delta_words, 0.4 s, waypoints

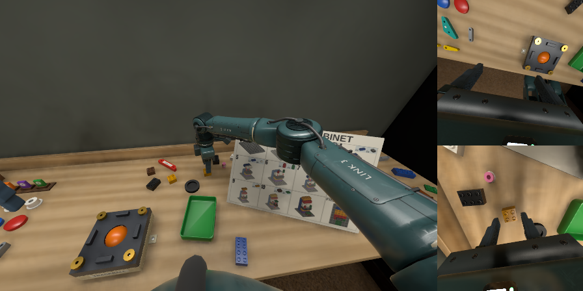R -50 451 462, 1 100 0, 27 0 -96, 45. L -435 247 147, 1 100 1, 99 -1 14, 110. Base. Camera 1350, 0 59 80, 100 0 0

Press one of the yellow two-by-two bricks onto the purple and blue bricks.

R left 1 down 28 away 1 close 3 B500500500
